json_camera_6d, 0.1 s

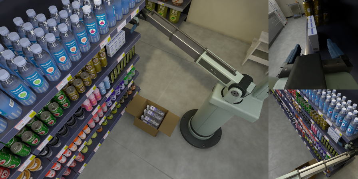R -66 -490 1402, -51 84 -18, -84 -45 30, 94. Camera 2028, -1 -54 -84
{"arm": {"position": [-0.066, -0.490, 1.402], "rotation": [-0.167, -0.302, -0.938, -0.841, -0.453, 0.296], "gripper": 0.094}}

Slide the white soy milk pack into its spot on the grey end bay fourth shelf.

{"arm": {"position": [-0.025, -0.516, 1.414], "rotation": [-0.200, -0.307, -0.931, -0.791, -0.510, 0.338], "gripper": 0.094}}
